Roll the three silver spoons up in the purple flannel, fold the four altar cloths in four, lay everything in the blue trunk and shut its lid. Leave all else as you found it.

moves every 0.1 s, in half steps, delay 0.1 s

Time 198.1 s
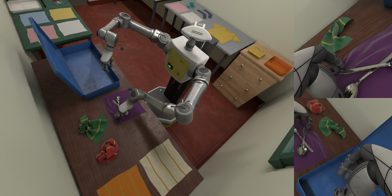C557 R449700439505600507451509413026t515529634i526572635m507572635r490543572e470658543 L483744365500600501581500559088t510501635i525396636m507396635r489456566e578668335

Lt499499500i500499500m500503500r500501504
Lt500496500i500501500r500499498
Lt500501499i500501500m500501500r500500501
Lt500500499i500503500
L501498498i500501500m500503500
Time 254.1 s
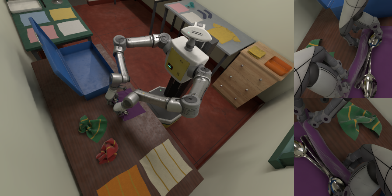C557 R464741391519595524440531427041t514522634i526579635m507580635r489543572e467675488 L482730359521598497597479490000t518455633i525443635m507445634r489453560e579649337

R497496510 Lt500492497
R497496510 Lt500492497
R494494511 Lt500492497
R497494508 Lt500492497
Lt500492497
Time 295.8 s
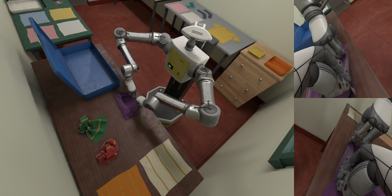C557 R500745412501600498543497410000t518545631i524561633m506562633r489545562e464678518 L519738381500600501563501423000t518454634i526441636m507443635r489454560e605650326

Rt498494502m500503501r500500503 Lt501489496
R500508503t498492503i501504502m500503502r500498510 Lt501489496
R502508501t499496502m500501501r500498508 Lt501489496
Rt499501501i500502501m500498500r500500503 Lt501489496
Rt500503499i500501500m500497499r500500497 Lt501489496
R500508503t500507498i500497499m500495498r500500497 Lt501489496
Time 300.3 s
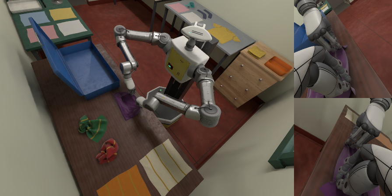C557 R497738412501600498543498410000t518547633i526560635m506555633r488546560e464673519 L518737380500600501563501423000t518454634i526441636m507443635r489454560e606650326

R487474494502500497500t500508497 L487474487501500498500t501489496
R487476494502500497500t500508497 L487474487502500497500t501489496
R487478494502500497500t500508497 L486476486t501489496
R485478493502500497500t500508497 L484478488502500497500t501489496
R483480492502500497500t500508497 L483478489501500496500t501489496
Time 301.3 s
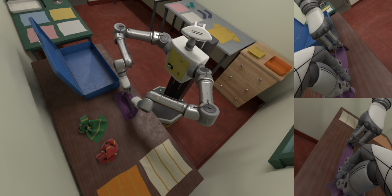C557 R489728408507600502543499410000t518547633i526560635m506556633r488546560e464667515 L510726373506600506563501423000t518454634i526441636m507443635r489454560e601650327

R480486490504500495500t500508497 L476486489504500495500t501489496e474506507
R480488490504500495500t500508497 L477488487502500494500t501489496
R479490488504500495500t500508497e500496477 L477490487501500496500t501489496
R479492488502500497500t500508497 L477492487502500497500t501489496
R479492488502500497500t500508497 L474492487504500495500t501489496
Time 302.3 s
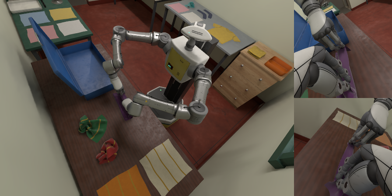C557 R477724401516598509543501410000t518547633i526560635m506556633r488546560e464667505 L496722366514598512563500423000t518454634i526441636m507443635r489454560e587655331

R476502489504502495500t500508497 L474504487502500497500t501489496
R477504487504500495500t500508497 L474506487502500497500t501489496
R477506487502500497500t500508497 L476508486504500495500t501489496
R479508488502500497500t500508497 L477508487504500495500t501489496e457518522
R479510491504500498500t500508497 L477510487502500497500t501489496
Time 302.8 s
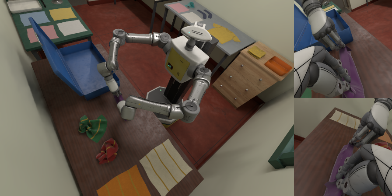C557 R470726398520597512543502410000t518547633i526560635m506556633r488546560e465670498 L489723362519597516563500423000t518454634i526441636m507443635r489454560e578660335

R482510491502500497500t500508497 L477512490500500497500t501489496
R483512489502500497500t500508497 L480514490501500496500t501489496
R483514489502500497500t500508497 L480516490t501489496
R482516491t500508497 L480518490501500498500t501489496
R483516492501500498500t500508497e507510472 L483520489501500498500t501489496
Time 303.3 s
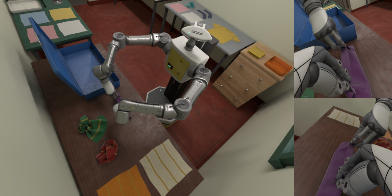C557 R465729395524596514543503410000t518547633i526560635m506556633r488546560e466674492 L483727359522596517563499423000t518454634i526441636m507443635r489454560e570665340

R485518493501500498500t500508497 L483520492501500498500t501489496
R488520493501500498500t500508497 L485522493501500498500t501489496
R489522494501500498500t500508497 L488524493t501489496
R491518495503500500500t500508497 L491520495501498498500t501489496
Rt500508497 Lt501489496
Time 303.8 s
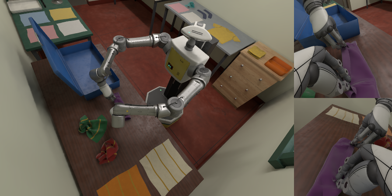C557 R461735393526595515543503410000t518547633i526560635m506556633r488546560e467677487 L479734356524595519563500423000t518454634i526441636m507443635r489454560e563671346

Rt500508497 L502500501498500499500t501489496
Rt500508497 Lt501489496
Rt500508497 Lt501489496
Rt500508497 Lt501489496
Rt500508497 Lt501489496
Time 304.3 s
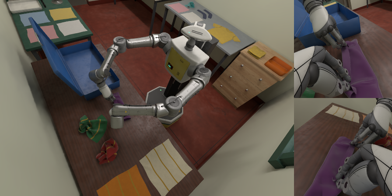C557 R461736393525595516544504410000t518547633i526560635m506556633r488546560e467677486 L478735356525595519564499423000t518454634i526441636m507443635r489454560e562671347

Rt500508497 Lt501489496
R503496500t500508497 Lt501489496
Rt500508497 Lt501489496
Rt500508497 Lt501489496
Rt500508497 Lt501489496
Rt500508497 L504498501502500501500t501489496
R499502502t500508497 L502502501500500503500t501489496
R496508499499500502500t500508497 L498508499498500503500t501489496
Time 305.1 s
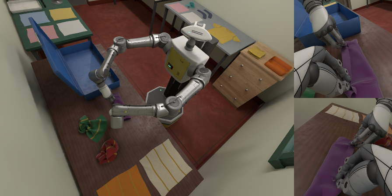C557 R461735393525595516544504410000t518547633i526560635m506556633r488546560e468677486 L478735356524595519564499423000t518454634i526441636m507443635r489454560e562671347

R496512499496500505500t500508497 L496512499498500503500t501489496
R496512499496500505500t500508497 L497512500496500505500t501489496
R497510500496500505500t500508497 L500512500496500505500t501489496
R500510500496500505500t500508497 L503512500496500505500t501489496
R502512501496500505500t500508497 L503514500496500505500t501489496
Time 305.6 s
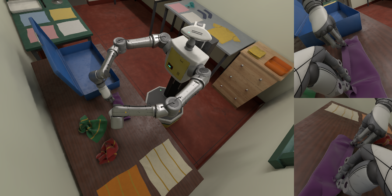C557 R459739392522597514544503410000t518547633i526560635m506556633r488546560e467679487 L477738355521596517564499423000t518454634i526441636m507443635r489454560e563673346

R502514501496500505500t500508497 L503514502496500505500t501489496
R502512501495502506500t500508497 L503514502495500506500t501489496e501506498
R503512502495502506500t500508497 L503512502495500506500t501489496e501506498
R503508502t500508497 L503506502t501489496e499502502
Rt500508497e502500491 Lt501489496
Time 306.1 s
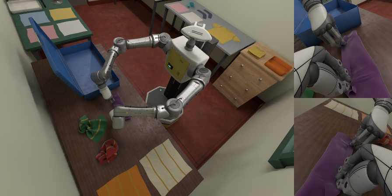C557 R459743392518598510543502410000t518547633i526560635m506556633r488546560e467681489 L476742355517598513563499423000t518454634i526441636m507443635r489454560e565673344

Rt500508497 Lt501489496
Rt500508497 Lt501489496
Rt500508497 Lt501489496
Rt500508497 Lt501489496
Rt500508497 Lt501489496
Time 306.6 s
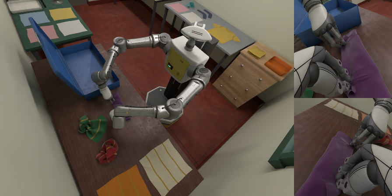C557 R459743392518598510543501410000t518547633i526560635m506556633r488546560e467680489 L476742355517598513564500423000t518454634i526441636m507443635r489454560e565673345

R503498502t500508497 Lt501489496
Rt500508497 Lt501489496
Rt500508497 Lt501489496
Rt500508497 Lt501489496
Rt500508497 Lt501489496
Rt500507497 Lt501490496m500506497
R502498501t500502499i499497499m501501500r501499504 Lt500496498i498504498m500502498r500501504
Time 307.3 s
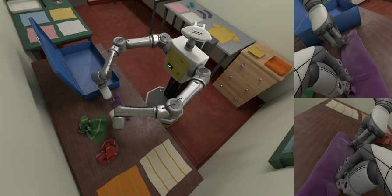C557 R459743392518598510543501410000t518547633i525560635m506556633r488546560e467680489 L477742355517598513564500423000t518454634i526441636m507443635r489454560e565673345

Rt499496501i500501500m501505501r500499507 Lt499503500i499499500m500497500r500501506
Rt499493502i500502501m501507502r501498510 Lt499507501i499497500m500495500r500504508
Rt499492502m500506502r500498507 Lt499507501i500497500m500495501r500502507
Rt499495501m500503501 Lr500501505
Rt499497500i500502500m500502500 Lt500503500i500498500m500498500
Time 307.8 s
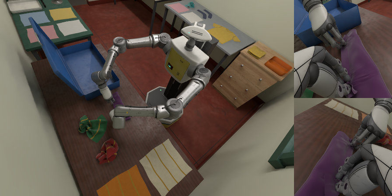C557 R459743392518598510543501410007t517539635i525562636m507563635r489543571e467680489 L477742355517598513564500423007t517461634i526438635m507438635r489457570e565673345

Rt499496500i500504500m500503500 Lt499503500i500497500m500497500
Li500497500m500497500
Rt500498500i500502500
Lt500501500
hold
Rt500498500i500502500m500502500 Lt500503500i500498500m500498500
R500498500t499497500i500503500m500504500 Lt499504500i500496500m500496500
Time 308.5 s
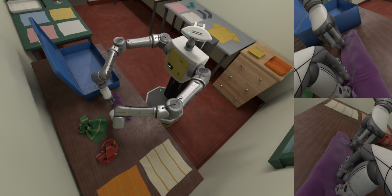C557 R459743392518598510543501410014t516535635i525566636m507565635r489543571e467680489 L476742355517598513564500423014t516464634i526434635m507434635r489457571e565673345

Ri500503500 Li500497500m500497500
hold
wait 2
Rt500498500i500502500m500501500 Lt500502500i500498500m500498500
Rt499496500i500504500m500503500 Lt500503500i500496500m500496500
Rm500503500
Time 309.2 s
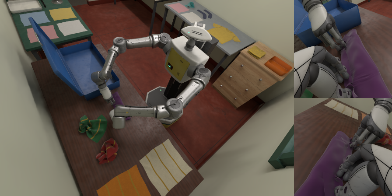C557 R459743392518598510543501410022t515532635i525570636m507570635r489543571e467680489 L477742355517598513564500423023t515469634i526430635m507430635r489457571e565673345

L502498501
hold
hold
Rt500499500i500501500m500502500 Lt500502500i500498500m500498500
Rt499497500i500503500m500504500 Lt499504500i500497500m500497500
hold
